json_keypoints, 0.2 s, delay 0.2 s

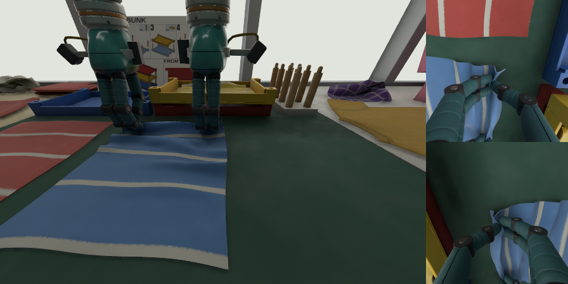R 445 6 28, 0 0 -100, -99 11 0, 0, tips 0 -1 143, 12 12 145, -12 16 145. L 460 159 26, 0 0 -100, 100 -1 0, 0, tips 0 -3 143, 12 -15 146, -12 -17 145. Base. Head 0 32. Camera 187 0 143, 85 0 -53, 0 -100 0
{"right": {"points": [444.7, 6.9, 148.2, 455.2, 5.4, 28.3, 435.3, 7.5, 28.2], "thumb": [0.0, -0.7, 142.8], "index": [11.5, 12.4, 145.3], "middle": [-11.5, 16.5, 145.1]}, "left": {"points": [459.1, 159.3, 146.1, 469.5, 159.0, 26.2, 449.5, 159.1, 26.1], "thumb": [0.0, -2.5, 143.0], "index": [11.5, -15.3, 145.6], "middle": [-11.5, -16.8, 145.1]}, "base": [0.0, 0.0, 0.000], "head": [0.001, 0.558]}

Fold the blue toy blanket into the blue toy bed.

{"right": {"points": [449.3, 6.4, 182.4, 461.9, 5.5, 62.6, 441.9, 6.9, 62.2], "thumb": [0.0, 2.3, 141.8], "index": [11.5, 9.8, 144.3], "middle": [-11.5, 15.5, 144.9]}, "left": {"points": [459.7, 160.2, 180.6, 472.3, 159.9, 60.9, 452.3, 159.8, 60.4], "thumb": [0.0, -4.9, 141.9], "index": [11.5, -11.7, 144.6], "middle": [-11.5, -15.4, 144.7]}, "base": [-0.1, -0.1, 0.000]}
